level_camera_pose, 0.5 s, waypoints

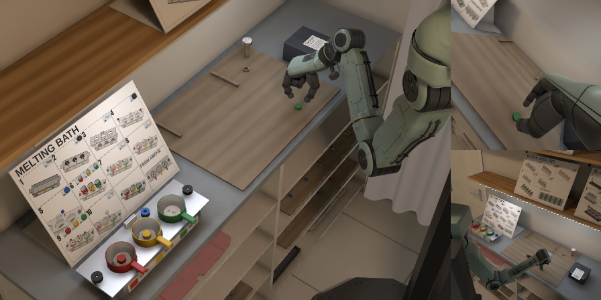R 227 1361 1528, 0 100 0, -93 0 37, 18, tips 19 30 148, 21 82 150, 8 53 90, -13 49 80. Base. Camera 1422, 0 72 69, 100 0 0
R557840632500600500407500537018t500500500i500500500m500500500r500500500 B500500500

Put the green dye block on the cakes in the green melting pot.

R557849632500600500407500537018m500500499
